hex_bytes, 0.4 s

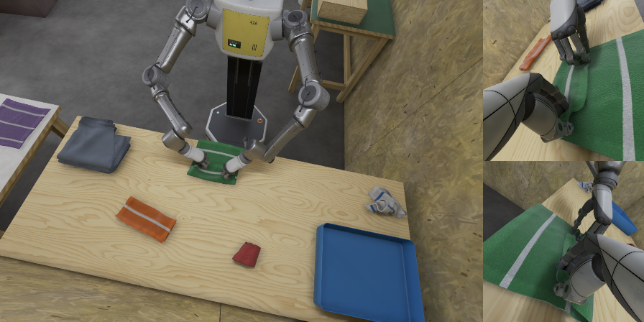R -140 1126 512, 0 100 0, 96 0 -28, 26, tips 15 31 134, 26 72 137, 7 75 135, -12 76 132. L 29 1127 461, 0 100 0, 90 0 44, 27, tips 15 -31 135, 24 -74 135, 7 -74 136, -12 -75 132. Base. Camera 1150, 7 90 42, 100 -8 0

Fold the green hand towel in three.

7FB7B47FF8008008008608028138027F582C8048018338007F682C7F57FC8497FB8008008007F68037F18048087B27F07FA7C07EC8027C67F9800800800
